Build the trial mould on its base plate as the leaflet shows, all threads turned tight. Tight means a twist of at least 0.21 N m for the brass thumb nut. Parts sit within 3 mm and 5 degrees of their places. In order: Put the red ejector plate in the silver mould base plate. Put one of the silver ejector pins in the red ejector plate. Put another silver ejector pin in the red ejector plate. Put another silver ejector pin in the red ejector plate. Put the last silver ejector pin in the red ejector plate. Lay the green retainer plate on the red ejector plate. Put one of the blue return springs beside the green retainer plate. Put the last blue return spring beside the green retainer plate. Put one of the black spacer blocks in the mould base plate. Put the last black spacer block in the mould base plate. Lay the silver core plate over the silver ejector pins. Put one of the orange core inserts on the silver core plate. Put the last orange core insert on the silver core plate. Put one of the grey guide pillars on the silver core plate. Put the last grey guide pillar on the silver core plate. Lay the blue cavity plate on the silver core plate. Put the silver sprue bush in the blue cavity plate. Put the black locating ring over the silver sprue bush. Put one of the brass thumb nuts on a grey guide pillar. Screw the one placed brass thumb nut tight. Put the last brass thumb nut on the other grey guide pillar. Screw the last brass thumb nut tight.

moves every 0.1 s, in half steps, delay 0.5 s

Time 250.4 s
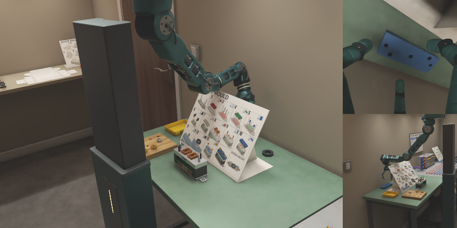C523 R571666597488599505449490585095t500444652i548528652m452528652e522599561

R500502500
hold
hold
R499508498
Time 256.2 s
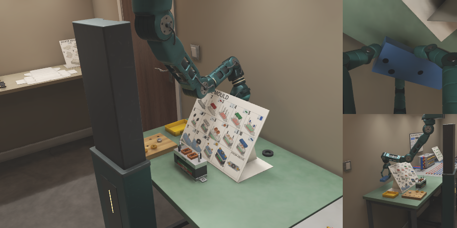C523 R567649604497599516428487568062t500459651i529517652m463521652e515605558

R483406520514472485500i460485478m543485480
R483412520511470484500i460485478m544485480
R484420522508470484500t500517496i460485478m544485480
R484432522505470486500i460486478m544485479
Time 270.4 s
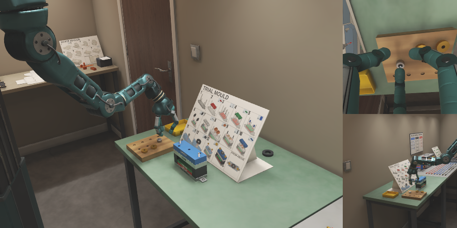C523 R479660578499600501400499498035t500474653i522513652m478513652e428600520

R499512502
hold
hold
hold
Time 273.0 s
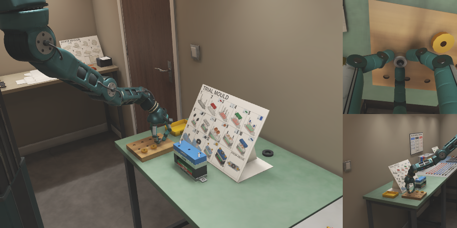C523 R473676588500600501402500480022t500482653i517510653m483510653e429590530

R500492500
R500484500
R500474500
R500466500
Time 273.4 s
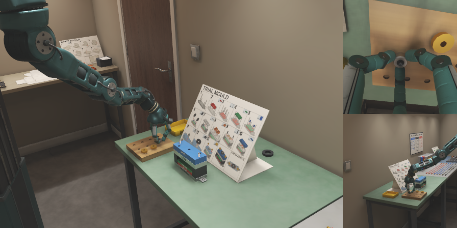C523 R473676588500600501402500480019t500483652i516509652m483510652e429590530

R498470499
R500478500t500508497i489494495m512493494
R500488500t500509496i488493494m513492493
Rt500510496i487493494m514492493
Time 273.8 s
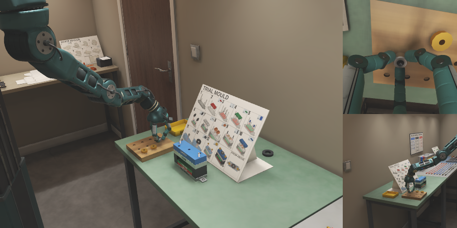C523 R473672588500600501402500480019t500483652i516509652m484510652e428593528

hold
hold
R511488485500506500500
R521476466500514500500
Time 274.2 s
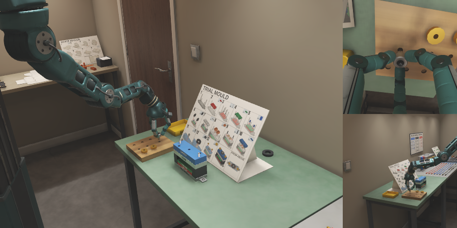C523 R473668588500600501402500480019t500484652i515509652m484509652e427595527

R532464446500522500500
R540456432500526500500
R545450426500530500500
R546450424499530502500
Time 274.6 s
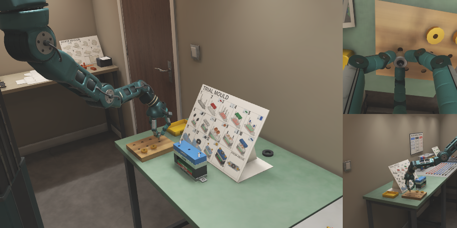C523 R474667587500600500402500482019t500484652i515509652m484509652e427596526

R547450427497530501500
R547452427498530499500
R545452426498530499500
R545458426500530500500
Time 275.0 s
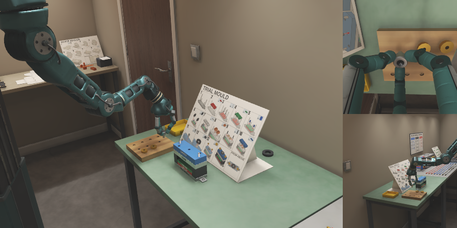C523 R482658573500600501400500501019t500484652i515509652m484509652e428602517

R545470426500532500500
R546484424498532499500i487494493
R545504426498530499500
R542518433500528500500
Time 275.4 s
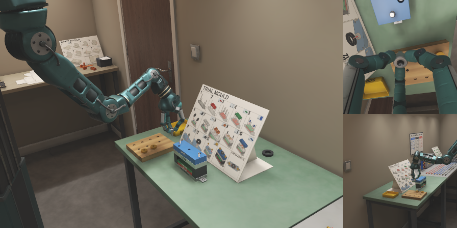C523 R493646555500600501403500526019t500484652i515509652m484509652e433604511

R532530446500522500500i487494494
R522532464498514499500t500508496i489495494m512493494
R512524481498508499500t500506497i491496496m510495495
R504514495500502500500i491496496
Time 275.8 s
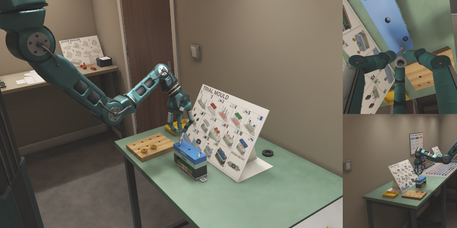C523 R503645539501600501412500548019t500484652i515509652m484509652e438604506

Ri491496495
Ri491496495
Ri491496495
R500500500i491496496
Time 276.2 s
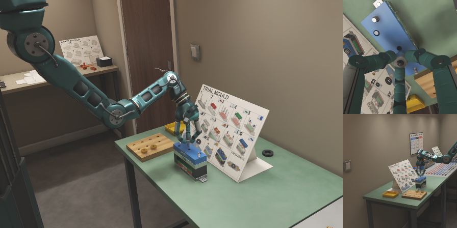C523 R507650532501600500417500556019t500484652i515509652m484509652e440604502

Ri491496496
R500502500i491496496
Ri490496496
R499506497i490496496
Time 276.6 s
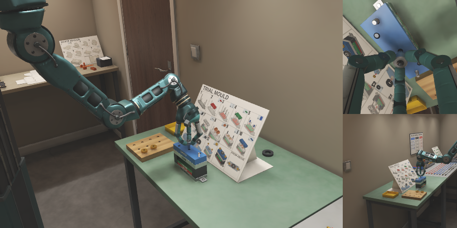C523 R507651532500600501417500556019t500483652i516509652m484509652e440604502

R499508497i490497496
R500510500i490497496
R500510500501500498500i490497496
R500508500i490497496
R500508500i490497496
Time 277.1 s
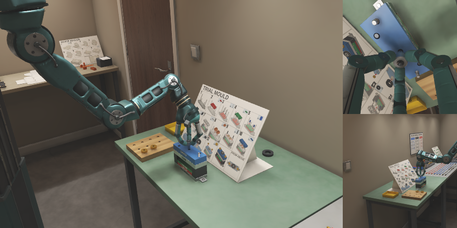C523 R507652532500600501417500556019t500483652i516509652m484509652e440604502

R500510500i490497496
R500510500i490497496
R500510500i490497496
R500510500i490497495
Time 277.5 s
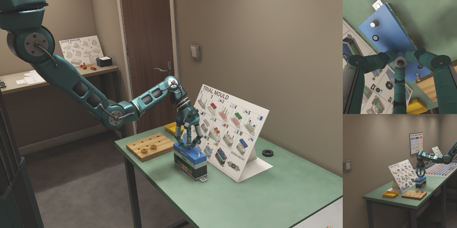C523 R507654532501600501417501556019t500483652i516509652m484509652e439605502

R500508500i490497495
R500508500i490497496
Ri490497496
Ri490496496m511494495
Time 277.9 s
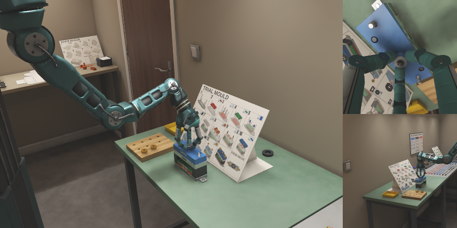C523 R507656532501600501417501556019t500483652i516509652m484509652e439605502

R500504500t500508497i488496495m512493494
Rt500509496i487495494m513493493
R502500501i486495494m514492493
Ri486495494
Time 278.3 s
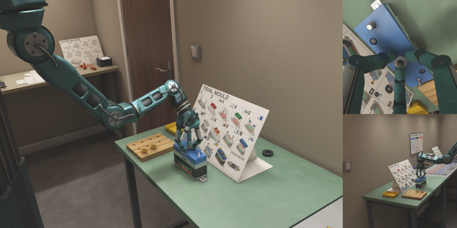C523 R507657532501600501417501556019t500483652i516509652m484509652e439605502

Ri486495494
R500500500t500509496m512493494
R500500500t500507497i491495495m509495495
Rt500503499i496498498m504498498
Rt500500499i499500500m501500500
Rt500499500i500500499m500500499
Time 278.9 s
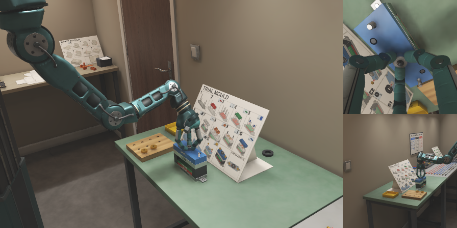C523 R507657532501600501417501556014t500486651i513508651m486508651e439605502

Rt500499499i500500499m500500499
Rt500499499i501500499m499500499
Rt500497499i502501499m498501499
hold
Rt500498500
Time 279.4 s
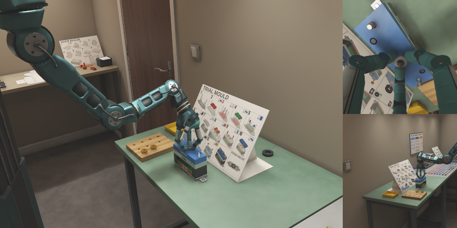C523 R507657532501600501417501556020t500483652i516509652m483510652e439605502

R500488496m500500501
R501472487500502500500t500497501i503501501m498501501
R504458460500508500500t500490501i508505501m493504501
R509450430499514502500t500485501i513507501m488507500
R512450412499518502500t500487501i511506501m489506501
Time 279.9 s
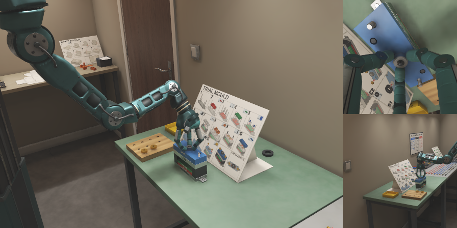C523 R507657532501600501417501556025t500480651i518510651m482511651e439605502

R513450405502518501500
R513452405502518501500
R513452405499518502500m498501500
R513452405497518501500
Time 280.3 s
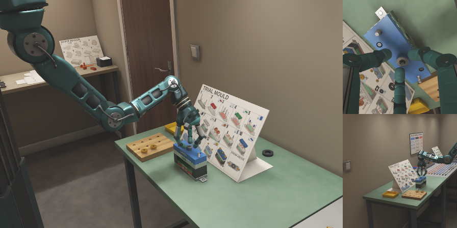C523 R508648521501600501421500562046t500468652i527516652m474515652e439606498

R513452405499520502500
R513452405499520502500
R513450405500518500500
R513450405500518500500
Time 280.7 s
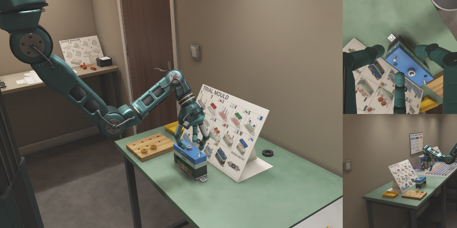C523 R510638503501600502429499571056t500463653i531518652m469518653e442607490

R513452405499518502500
R515452406499518502500
R513452405500520500500
R511454409500518500500
